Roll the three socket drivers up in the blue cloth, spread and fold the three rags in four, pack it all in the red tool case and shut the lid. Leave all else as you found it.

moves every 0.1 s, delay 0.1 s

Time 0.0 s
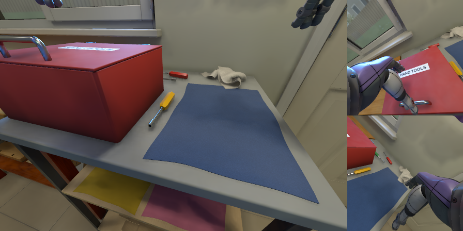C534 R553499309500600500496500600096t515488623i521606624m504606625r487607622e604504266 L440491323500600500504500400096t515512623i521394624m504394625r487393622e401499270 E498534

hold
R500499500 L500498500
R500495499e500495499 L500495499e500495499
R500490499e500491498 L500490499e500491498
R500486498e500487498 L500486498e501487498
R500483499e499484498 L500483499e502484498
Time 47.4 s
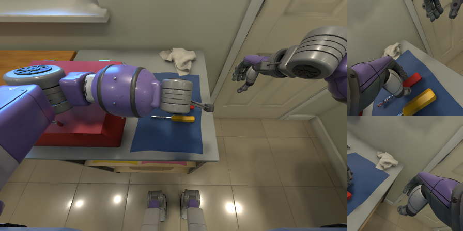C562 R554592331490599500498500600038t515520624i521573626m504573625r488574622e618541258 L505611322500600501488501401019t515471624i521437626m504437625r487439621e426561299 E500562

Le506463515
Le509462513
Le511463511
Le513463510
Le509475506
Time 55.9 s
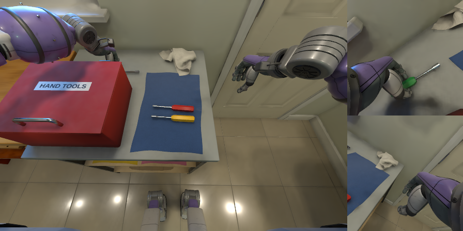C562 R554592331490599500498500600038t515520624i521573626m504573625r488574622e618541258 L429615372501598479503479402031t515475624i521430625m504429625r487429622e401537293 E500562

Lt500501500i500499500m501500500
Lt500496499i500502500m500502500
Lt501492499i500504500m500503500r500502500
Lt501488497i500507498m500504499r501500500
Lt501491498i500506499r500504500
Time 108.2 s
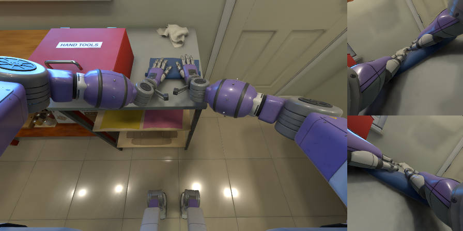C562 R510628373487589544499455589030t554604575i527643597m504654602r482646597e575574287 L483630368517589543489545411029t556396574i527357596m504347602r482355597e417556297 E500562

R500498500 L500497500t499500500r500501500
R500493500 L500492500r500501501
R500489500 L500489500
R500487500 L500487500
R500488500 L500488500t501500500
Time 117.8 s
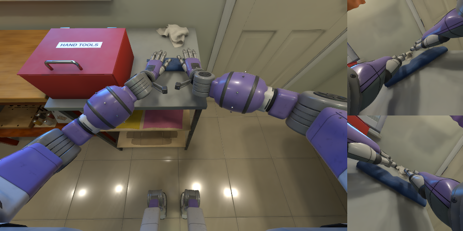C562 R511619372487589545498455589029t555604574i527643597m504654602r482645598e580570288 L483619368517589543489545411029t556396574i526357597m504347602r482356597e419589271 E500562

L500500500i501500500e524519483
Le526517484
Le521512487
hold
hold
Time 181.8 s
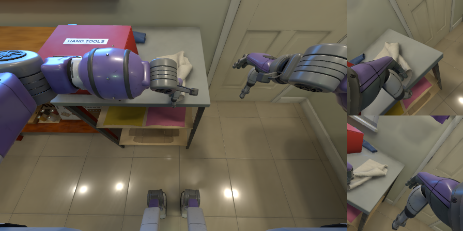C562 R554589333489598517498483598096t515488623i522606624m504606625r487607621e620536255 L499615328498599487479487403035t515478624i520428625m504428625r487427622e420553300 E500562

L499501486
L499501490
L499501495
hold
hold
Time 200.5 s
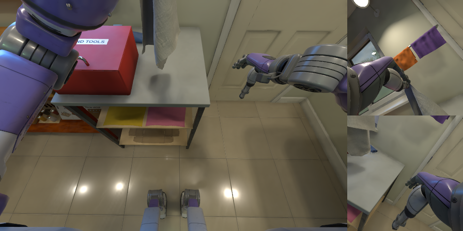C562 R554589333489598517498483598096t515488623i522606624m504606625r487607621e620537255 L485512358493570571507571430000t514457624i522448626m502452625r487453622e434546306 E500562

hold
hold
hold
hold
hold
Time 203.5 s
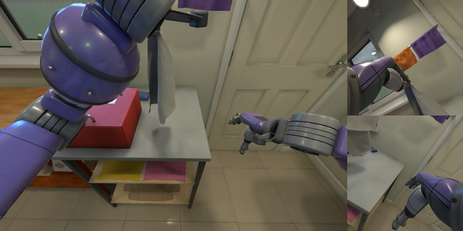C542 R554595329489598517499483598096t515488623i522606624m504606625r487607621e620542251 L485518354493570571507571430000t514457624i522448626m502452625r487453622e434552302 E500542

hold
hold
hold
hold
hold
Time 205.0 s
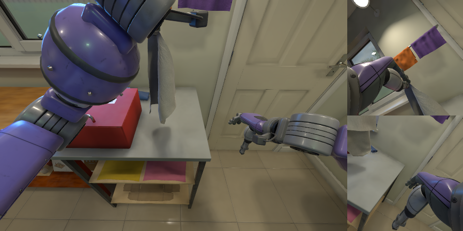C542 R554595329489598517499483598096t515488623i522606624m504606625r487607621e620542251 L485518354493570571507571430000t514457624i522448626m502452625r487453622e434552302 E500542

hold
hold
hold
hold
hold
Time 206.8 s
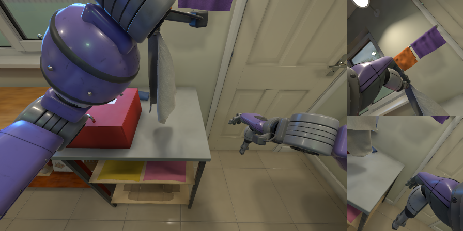C542 R554595329489598517499483598096t515488623i522606624m504606625r487607621e620542251 L485518354493570571507571430000t514457624i522448626m502452625r487453622e434552302 E500542

hold
hold
hold
hold
hold
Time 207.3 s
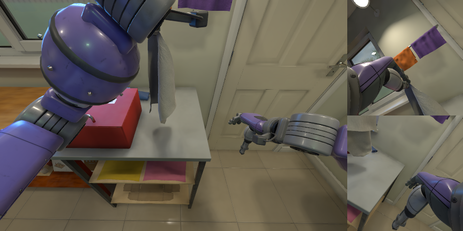C542 R554595329489598517499483598096t515488623i522606624m504606625r487607621e620542251 L485518354493570571507571430000t514457624i522448626m502452625r487453622e434552302 E500542

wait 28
R498498501499499503500t500502501i500498501m500498500r500498500 L500500500499502500500
R497496502499498505500 L499500500499505500500
R496495504499498507500r500498500 L499500500500507500500
R495494504499497508500t500502501i500497501m499498501r500498500 L499500500500508500500
R495493505499497510500m499498500 L499500500500509500500
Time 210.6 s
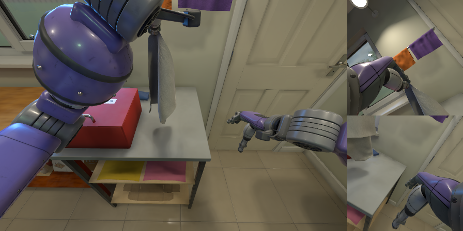C542 R553593330481597515497484599096t515490624i521604625m504604625r488605622e620542250 L485518354498571571502571429000t514457624i522448626m502452625r487453622e433553302 E500542

R495492505498497511500t500503500i500497500m500497500r500497500 L499500500500510499500
R494493505498497511500t500504501i500498500m500499500 L498500500500511499500
R493492505498496512500t500512502i499494501m500496500r500496500 L498500500500511500500
R493492505497496512500t500503500i500499500m500499500 L498500500500511500500
R493492506497497513500t500509501i500495501m500497500r500496500 L499500500500512500500
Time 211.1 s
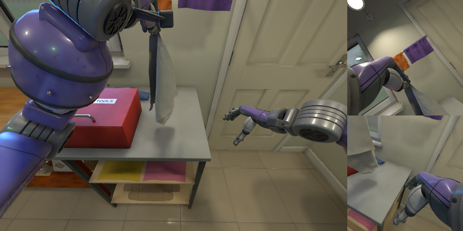C542 R549589333462592510494486599086t515498625i521598626m504600625r488600621e620541249 L485518354511571570489571430000t514457624i522448626m502453625r487453622e427557299 E500542

R491492506497496513500t500497499i500500499m500498500 L499500500500513500500
R491491506497496514500t500502500i500498500r500496500 L498500501500513500500
R492490507497496514500t500512501i500493501m500495500 L498500501500513500500
R492491507497497514500t500502499i500497500r500496500 L499500501500514500500
R491492507496497514500t500497499i500501499m500499500 L499501501500514500500e485502493
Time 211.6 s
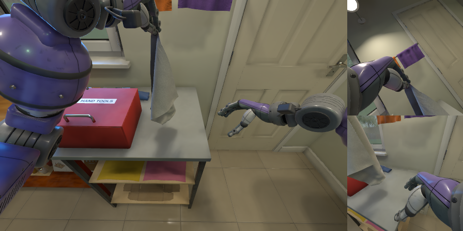C542 R544584336440580502490490599074t515506626i521593626m504596625r488595621e620541250 L485518354527571565473571434000t514457624i522449626m502453625r487453622e420560296 E500542

R491492506496497514500t500502500i500498500m500498500r500496500 L498500501500513500500
R491491506496497514500t500499499i500500499m500498500 L498500501500513500500
R491491506496497514500t500503500i500496500m500495500r500496500 L499500501500514500500
R492491506496497514500i500497499m500495500 L499500501500513500500
R492492506496497513500t500505500i500497500m500498500r500497500 L499500501500512499500
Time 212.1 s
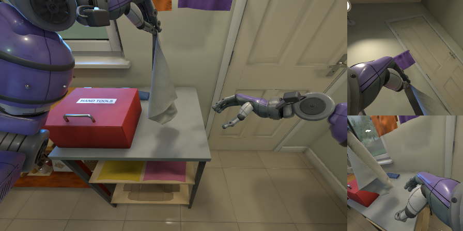C542 R538579338423563493486494599072t515505625i521591625m504591625r488590621e618544254 L485518355542571557458571443000t514457624i522449626m502453625r487453622e414560293 E500542

R491493506497497513500t500516500i500492501m500496500r500498500 L499500501500512499500
R491493506497498512500t500502499i500496500m500495500r500497500 L499500501500512500500
R492494505496498511500t500503500i500495500m500497500 L499500501500511500500
R493494505496498511500t500505499i500493499m500495499r500497500e495507508 L499499500500510500500
R493494504496498510500t500498500i500499500m500498500 L499500501500509500500
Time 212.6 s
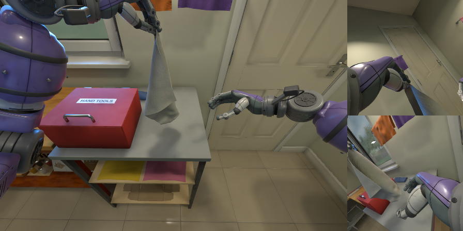C542 R533574341411544486483497598058t515512624i521583625m504586625r488586621e616549258 L485518355553571547447571453000t514457624i522449626m502453625r487453622e412560292 E500542

R493494504497498509500t500498500m500498500r500497500 L499500501500509500500
R494496504497499508500i500502500m500499500 L499500501500508500500
R495496503498499507500m500498500 L500500500500507500500
R496497502498499506500e496510502 L500500500500506500500
R497497502498499505500e496511502 L500500500500505500500
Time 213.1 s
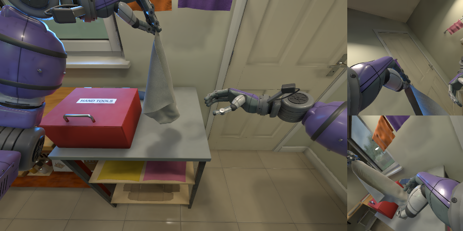C542 R530571343406529481480499598055t515512624i521582625m504582625r488583621e613553261 L485517354559571539441571461000t514457624i522449626m502453625r487453622e413559292 E500542

hold
R499499501500500501500
L500500500
hold
hold
hold
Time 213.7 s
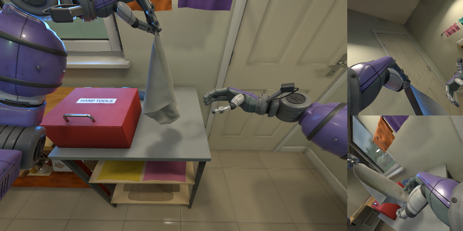C542 R529570343405526480480500598055t515512624i521582625m504582625r488583621e612556262 L485517354560570537440571463000t514457624i522449626m502453625r487453622e413559293 E500542

hold
R490497502499500500500t500502500i500499500r500498500
R479493504497499500500t500508499i500495500m500498500r500496500
R470490506496498500500t500501500i500499500m500500501
R467489507496498499500t500509499i500494500m500497500r500496500
R466490507496498499500t500501500i500498500m500498500r500498500
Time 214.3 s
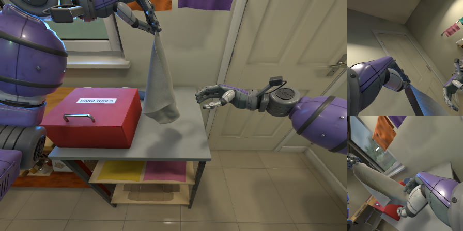C542 R520567345406525477478504597049t515516624i521579625m504581625r488579621e610555267 L485517354560570537440571463000t514457624i522449626m502453625r487453622e413559293 E500542

R468491505496498500500t500503500r500497500
R471493504496499500500t500511498i500494499m500496499
R474495503497499500500t500500501i500498500m500496500
R477498501498499499500t500503500i500497500m500498500e490493513
R481501499499499499500t500494501i500501501m500498501r500499500e492494510
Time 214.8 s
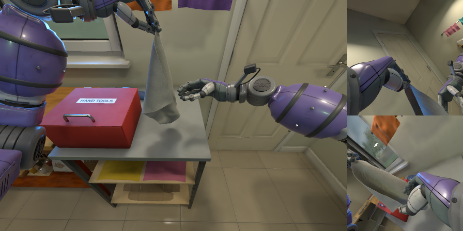C542 R505563347407524473475511596037t515523624i521574625m504576625r488576621e603553277 L485517354560570537440571463000t514457624i522449626m502453625r487453622e413559293 E500542

R484502497t500497500e494496507
R484504496499499500500i500501500m500499500e495499506
R486503495
R488504495
R491503495
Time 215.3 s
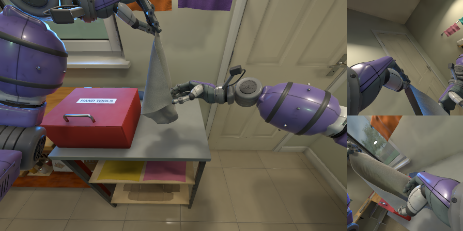C542 R497565345407524471474512596040t515519624i521574625m504575625r488575621e599551281 L485518355560570537440571463000t514457624i522449626m502453625r487453622e413559293 E500542

R494503496
R497502498
hold
hold
hold
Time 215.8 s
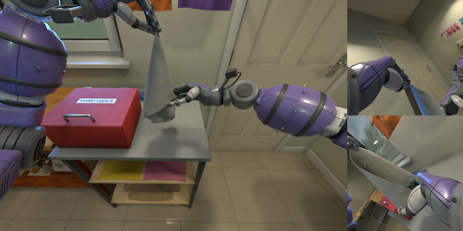C542 R494566344407524471474512596040t515519624i521575625m504575625r488575621e599551282 L485518355560570537440571463000t514457624i522449626m502453625r487453622e413559293 E500542

hold
hold
hold
hold
hold
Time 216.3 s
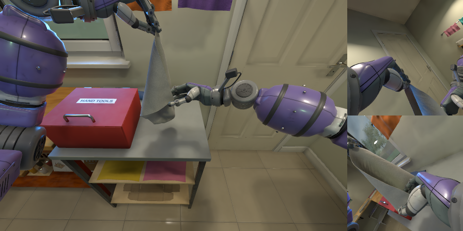C542 R494566344407524471474512596040t515519624i521575625m504575625r488575621e599551282 L485518355560570537440571463000t514457624i522449626m502453625r487453622e413559293 E500542

hold
hold
hold
hold
hold
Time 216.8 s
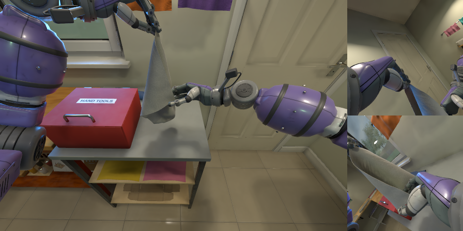C542 R494566344407524471474512596040t515519624i521575625m504575625r488575621e599551282 L485518355560570537440571463000t514457624i522449626m502453625r487453622e413559293 E500542

hold
hold
hold
hold
hold
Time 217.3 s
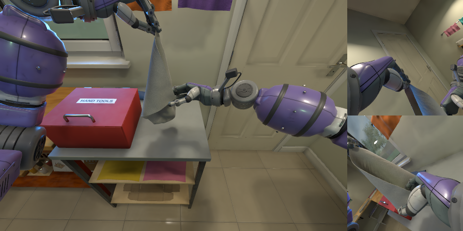C542 R494566344407524471474512596040t515519624i521575625m504575625r488575621e599551282 L485518355560570537440571463000t514457624i522449626m502453625r487453622e413559293 E500542

hold
hold
hold
hold
hold
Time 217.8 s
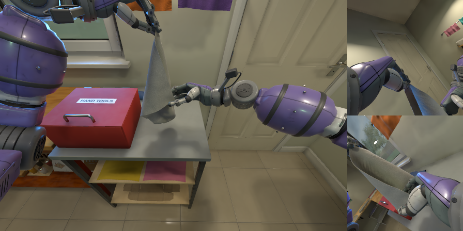C542 R494566344407524471474512596040t515519624i521575625m504575625r488575621e599551282 L485518355560570537440571463000t514457624i522449626m502453625r487453622e413559293 E500542

hold
hold
hold
hold
hold
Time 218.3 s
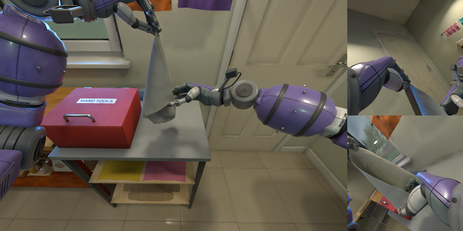C542 R494566344407524471474512596040t515519624i521575625m504575625r488575621e599551282 L485518355560570537440571463000t514457624i522449626m502453625r487453622e413559293 E500542

hold
hold
hold
hold
hold
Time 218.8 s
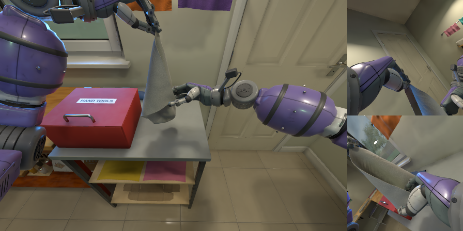C542 R494566344407524471474512596040t515519624i521575625m504575625r488575621e599551282 L485518355560570537440571463000t514457624i522449626m502453625r487453622e413559293 E500542

hold
hold
hold
hold
hold
Rt500504500i500496500m500496500r500496500
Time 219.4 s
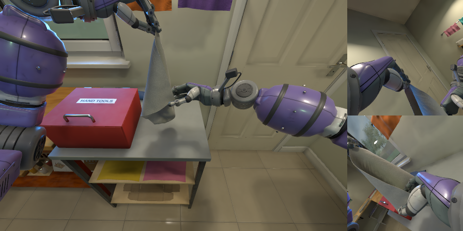C542 R494566344407524471474512596040t515519624i521575625m504575625r488575621e599551282 L485518355560570537440571463000t514457624i522449626m502453625r487453622e413559293 E500542

Rt500505500m500495500r500495500
Ri500495500m500495500
Rt500504500i500496500m500495500r500495500
Rt500503500i500496500m500495500r500495500
Rt500503500i500496500m500495500r500495500
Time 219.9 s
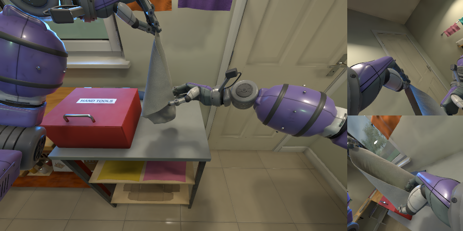C542 R494566344407524471474512596030t515524624i521569625m504569625r488570621e599551282 L485518355560570537440571463000t514457624i522449626m502453625r487453622e413559293 E500542

Rt500504500i500495500m500495500r500495500
Rt500504500i500495500m500495500r500495500
Rt500504500i500495500m500495500r500495500
Rt500504500i500495500m500495500r500495500
Rt500504500i500495500m500495500r500495500
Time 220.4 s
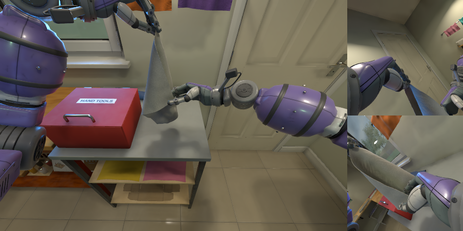C542 R494566344407524471474512596017t515529624i521562625m504561625r488562622e599551282 L485518355560570537440571463000t514457624i522449626m502453625r487453622e413559293 E500542

Rt500504500i500495500m500495500r500495500
Rt500504500i500495500m500495500r500495500
Rt499504500i500495500m500495500r500495500
Rt499504500i500495500m500495500r500495500
Rt500505500i500496500m500497500
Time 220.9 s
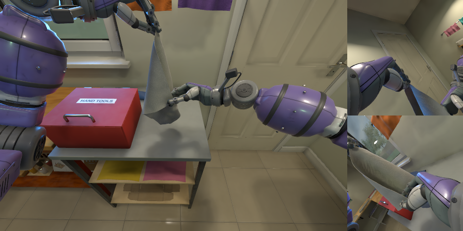C542 R494566344407524471474512596004t515535624i521555626m504553625r488554622e599551282 L485518355560570537440571463000t514457624i522449626m502453625r487453622e413559293 E500542

Rt500505500i500495499m500496500r500496500
Rt500505500i500494499m500496500r500496500
Rt500506500
Rt500508499
Rt501510497i499495498m500497498
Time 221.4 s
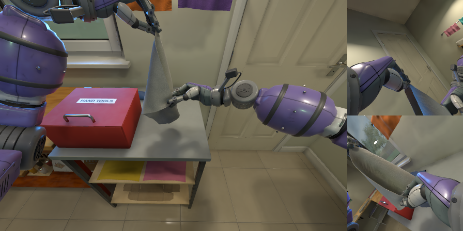C542 R494566344407524471474512596000t515538626i521551626m504549626r488548622e599551282 L485518355560570537440571463000t514457624i522449626m502453625r487453622e413559293 E500542

Rt502517494i499491497m500494497
Rt503523491i498487495m501493496
hold
hold
hold
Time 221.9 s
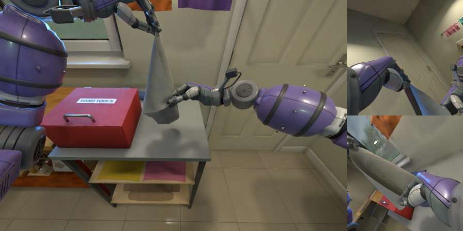C542 R494566344407524471474512596000t514539626i520550626m505548626r488547622e599551282 L485518355560570537440571463000t514457624i522449626m502453625r487453622e413559293 E500542

hold
R503498502502500498500 L500501501500499500500
R507496504504500496500 L499503503500497500500
R510493505505501494500 L498505504500496500500
R511492506506501494500 L498505504500495500500
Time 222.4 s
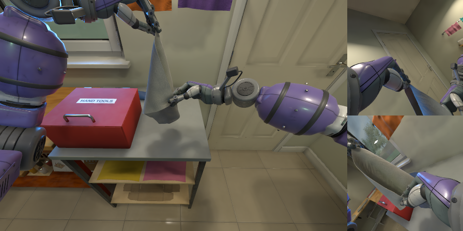C542 R496565345408527472474510596000t514539625i520550625m505548626r488547622e599550282 L484518355560570538441571462000t514457624i522449626m502453625r487453622e413559293 E500542

R511491507507501493500 L498505505500495500500
R512492508508501492500 L498505506500494500500
R513490509509502491500 L498506506500494500500
R513490510509502491500 L498507506500493500500
R513489510509503491500 L498507507500493500500
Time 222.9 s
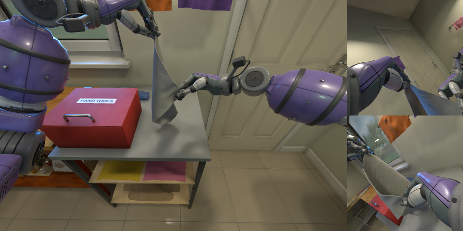C542 R502562349412543479477501597000t514539625i520550625m505548626r488547622e601543281 L483521358556570544445571456000t514457624i522449626m502453625r487453622e412561291 E500542

R513490510509503490500e504479497 L498506508500493500500
R513489510510503490500 L498507509500493500500
R513489511510504490500 L498507509500492501500
R512491511509504490500 L498508509500492501500
R512489511509504490500 L499506509500493500500
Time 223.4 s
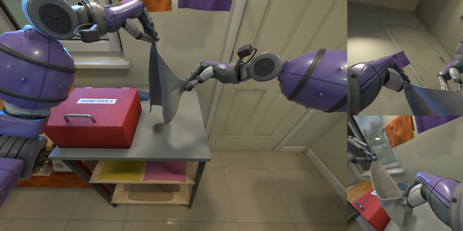C542 R509557355420560492481488597000t514539625i520550625m505548626r488547622e603533280 L482525363549571551451571449000t515457624i522448626m502453625r487453622e413564290 E500542

R511490511509504490500 L499506509500493500500
R510490511510505490500 L499506509500493500500
R508491511509505490500 L499506509500493500500
R508491512509506490500 L499506510500492500500
R508491514510506489500 L499506512500492500500
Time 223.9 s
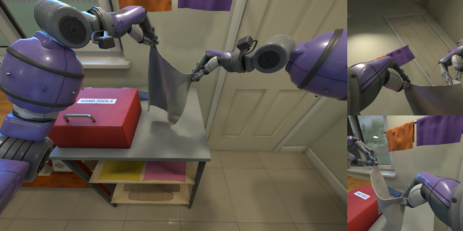C542 R515552362432573510486474596000t514539625i520550625m505548626r488547622e603526280 L481528368542571557458571443000t515457624i522448626m503454624r487453622e414565291 E500542

R508490515511507489500e496488502 L500506513500492500500
R508490517511508489500e495492504 L500507514500491500500
R508490517511508489500e494495505 L500507514501491500500
R508490518511509488500e493500507 L499507515500491500500
R507487518512509488500e491497508 L499504515501491500500
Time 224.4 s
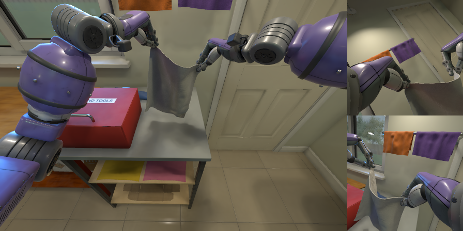C542 R520547370450581531491459591000t514539625i520550625m505548626r488547622e601521281 L480531374533571562467570437000t515457624i522448626m503454624r487453622e419567292 E500542

R507493518511509489500 L500508516500491500500
R506491519511510489500 L501506516500492500500
R506492518510510490500 L500505516500492500500m502507496
R505492517510510490500 L499506515500492500500
R506492516509509491500 L499505514500492500500
